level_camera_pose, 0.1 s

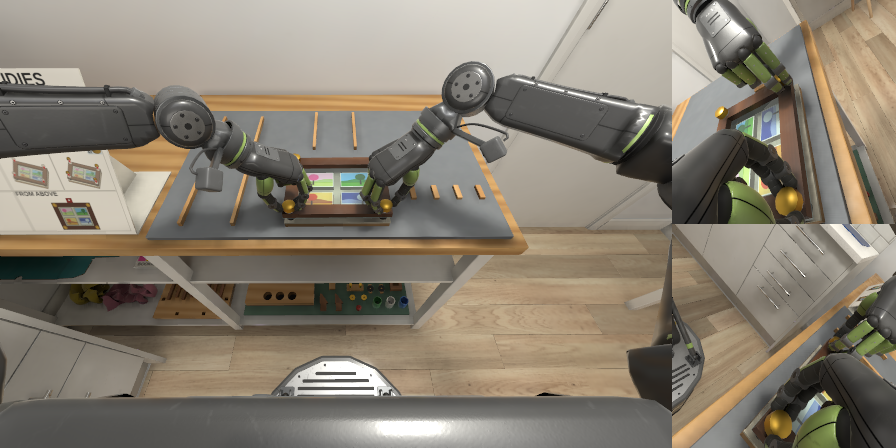R 101 386 330, 0 100 -1, -95 0 -31, 19, tips 15 32 123, 23 65 125, 6 65 124, -10 40 64, -21 39 58. L -95 386 326, 0 100 -1, -95 -1 -30, 19, tips 16 -31 123, 23 -65 125, 6 -65 124, -10 -40 63, -21 -39 58. Base. Head 0 54. Camera 455, 0 81 59, 100 0 0
R525597332500600499405500469019t500500500i500500500m500500500r500500500l500500500 L476597331500600499405499470019t500500500i500500500m500500500r500500500l500500500 B500500500 E500500

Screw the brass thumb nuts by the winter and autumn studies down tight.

R525596332500600499405500469002t502523490i499488496m500490496r500500497l501501498 L476596331500600499405499470004t501487496i499506498m500507498r500500497l500500498 E501500
